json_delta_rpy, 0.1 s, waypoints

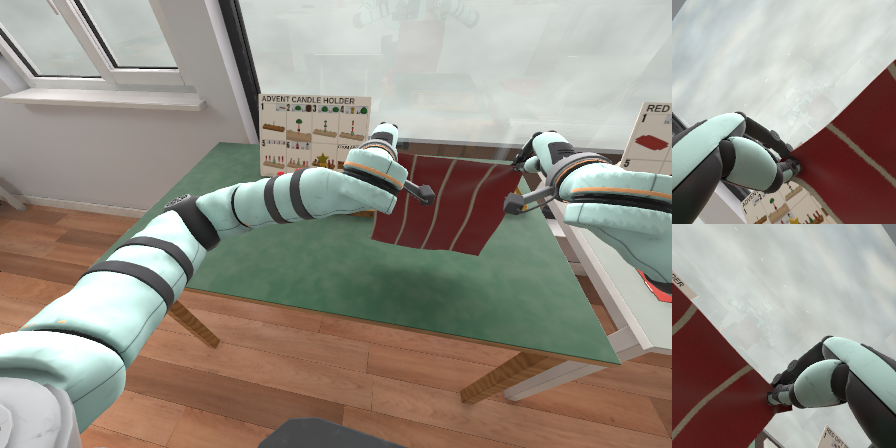R 608 -189 325, 64 4 -76, 76 4 64, 0, tips 12 36 105, 19 41 105, 4 43 106. L 595 47 326, 64 4 -77, -76 -4 -64, 0, tips 17 -39 102, 19 -47 106, 4 -38 101. Base. Head 15 38. Camera 156 18 588, 66 21 -72, 26 -97 -4

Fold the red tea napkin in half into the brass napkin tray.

{"right": {"position": {"x": -0.8, "y": 1.3, "z": 0.9}, "rotation": {"roll": -0.2, "pitch": -0.3, "yaw": -0.1}, "thumb": {"thumb_x": 3.6, "thumb_y": 30.4, "thumb_z": -15.0}, "index": {"index_x": -3.2, "index_y": -18.2, "index_z": -9.4}, "middle": {"middle_x": 0.0, "middle_y": -10.5, "middle_z": -5.8}}, "left": {"position": {"x": -0.7, "y": 1.5, "z": 0.4}, "rotation": {"roll": 0.0, "pitch": -0.8, "yaw": -0.1}, "thumb": {"thumb_x": -0.8, "thumb_y": -17.6, "thumb_z": -9.3}, "index": {"index_x": -3.7, "index_y": 20.4, "index_z": -10.0}, "middle": {"middle_x": 0.3, "middle_y": 0.7, "middle_z": -0.5}}, "base": {"forward": 8.8, "left": -36.9, "turn_left": -0.3}, "head": {"pan": 0.1, "tilt": 0.0}}
